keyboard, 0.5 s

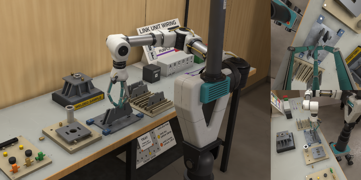R -59 781 1431, -1 100 4, -70 -3 71, 2, tips 0 -13 198, 4 2 197, -5 2 197. Base. Camera 868, 1 44 90, 100 -2 0

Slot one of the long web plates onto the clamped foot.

> f11 s1 k1 l1 z22
